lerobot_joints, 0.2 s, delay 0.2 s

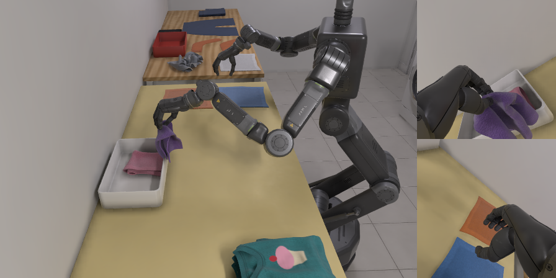R joints 54 39 -47 112 44 -79 33, 513 -135 182, 8 3 -100, 93 36 9, 50, tips 15 14 124, 21 80 125, 4 79 125, -13 80 122, -28 82 109. L joints 27 38 -3 101 12 -67 29, 583 437 192, 40 16 -91, -84 -33 -42, 2, tips 13 -36 124, 22 -52 126, 4 -54 128, -13 -48 122, -28 -49 109. Torso joints 303. Base. Camera 32 1433 823, 29 -80 -53, -94 -33 -3
{"right_j1.pos": 53.9, "right_j2.pos": 38.9, "right_j3.pos": -47.2, "right_j4.pos": 111.8, "right_j5.pos": 43.8, "right_j6.pos": -78.8, "right_j7.pos": 32.7, "right_grip.pos": 52, "right_thumb_x.pos": 15.3, "right_thumb_y.pos": 14.3, "right_thumb_z.pos": 124.2, "right_index_x.pos": 21.4, "right_index_y.pos": 79.5, "right_index_z.pos": 125.2, "right_middle_x.pos": 4.0, "right_middle_y.pos": 79.1, "right_middle_z.pos": 125.2, "right_ring_x.pos": -13.0, "right_ring_y.pos": 80.1, "right_ring_z.pos": 121.8, "right_little_x.pos": -27.7, "right_little_y.pos": 81.9, "right_little_z.pos": 109.4, "left_j1.pos": 27.4, "left_j2.pos": 37.9, "left_j3.pos": -3.3, "left_j4.pos": 101.2, "left_j5.pos": 11.9, "left_j6.pos": -67.2, "left_j7.pos": 29.4, "left_grip.pos": 3, "left_thumb_x.pos": 13.1, "left_thumb_y.pos": -35.7, "left_thumb_z.pos": 124.5, "left_index_x.pos": 21.8, "left_index_y.pos": -52.2, "left_index_z.pos": 126.1, "left_middle_x.pos": 3.5, "left_middle_y.pos": -54.1, "left_middle_z.pos": 128.4, "left_ring_x.pos": -12.6, "left_ring_y.pos": -48.2, "left_ring_z.pos": 122.2, "left_little_x.pos": -27.6, "left_little_y.pos": -48.5, "left_little_z.pos": 108.7, "t1.pos": 303.2, "forward.pos": 0.0, "left.pos": 0.0, "turn_left.pos": 0.0}

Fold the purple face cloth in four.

{"right_j1.pos": 53.9, "right_j2.pos": 38.9, "right_j3.pos": -47.2, "right_j4.pos": 111.7, "right_j5.pos": 43.8, "right_j6.pos": -78.8, "right_j7.pos": 32.7, "right_grip.pos": 52, "right_thumb_x.pos": 15.3, "right_thumb_y.pos": 14.2, "right_thumb_z.pos": 124.2, "right_index_x.pos": 21.4, "right_index_y.pos": 79.6, "right_index_z.pos": 125.2, "right_middle_x.pos": 4.1, "right_middle_y.pos": 79.2, "right_middle_z.pos": 125.2, "right_ring_x.pos": -12.9, "right_ring_y.pos": 80.3, "right_ring_z.pos": 121.9, "right_little_x.pos": -27.6, "right_little_y.pos": 81.5, "right_little_z.pos": 109.4, "left_j1.pos": 15.2, "left_j2.pos": 37.7, "left_j3.pos": 1.2, "left_j4.pos": 118.6, "left_j5.pos": 3.1, "left_j6.pos": -66.0, "left_j7.pos": 36.1, "left_grip.pos": 0, "left_thumb_x.pos": 20.1, "left_thumb_y.pos": -74.8, "left_thumb_z.pos": 103.8, "left_index_x.pos": 19.0, "left_index_y.pos": -30.3, "left_index_z.pos": 115.3, "left_middle_x.pos": 5.4, "left_middle_y.pos": -36.3, "left_middle_z.pos": 119.2, "left_ring_x.pos": -13.0, "left_ring_y.pos": -46.6, "left_ring_z.pos": 121.1, "left_little_x.pos": -27.5, "left_little_y.pos": -48.5, "left_little_z.pos": 108.8, "t1.pos": 303.0, "forward.pos": 0.0, "left.pos": 0.0, "turn_left.pos": 0.0}
